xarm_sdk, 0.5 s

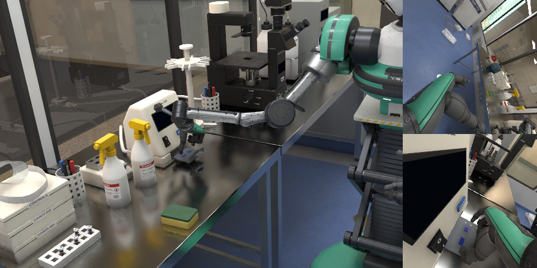R 307 -677 51, 1 -22 -97, -100 -1 -1, 44, tips 15 7 119, 15 87 120, 6 44 65, -10 41 58, -22 41 52. L 501 75 221, -5 -99 -13, -93 -1 37, 96, tips 15 12 123, 21 -106 124, 4 -106 125, -13 -107 122, -28 -104 102. Camera 1524 229 764, -76 -52 -40, -54 84 -8
right.set_servo_cartesian([306.7, -677.5, 51.2, -179.3, -13.0, -89.9])
right.set_gripper_position(387)
right.move_thumb(15.3, 7.1, 119.3)
right.move_index(14.9, 87.3, 120.1)
right.move_middle(6.4, 44.4, 65.2)
right.move_ring(-9.6, 41.0, 57.9)
right.move_little(-21.9, 41.2, 52.2)
left.set_servo_cartesian([501.0, 75.2, 220.6, 109.0, -66.7, -20.2])
left.set_gripper_position(850)
left.move_thumb(15.1, 12.0, 123.1)
left.move_index(21.1, -105.6, 124.2)
left.move_middle(4.0, -106.2, 125.3)
left.move_ring(-12.6, -106.9, 121.5)
left.move_little(-28.1, -104.4, 102.2)

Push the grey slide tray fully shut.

right.set_servo_cartesian([308.1, -638.5, 61.2, -180.1, -31.5, -90.3])
right.move_thumb(15.4, 7.2, 119.5)
right.move_index(14.9, 87.2, 120.3)
right.move_middle(6.4, 44.0, 74.1)
right.move_ring(-9.6, 39.7, 64.9)
right.move_little(-21.5, 39.7, 58.3)
left.set_servo_cartesian([501.0, 75.4, 220.4, 109.0, -66.6, -20.2])
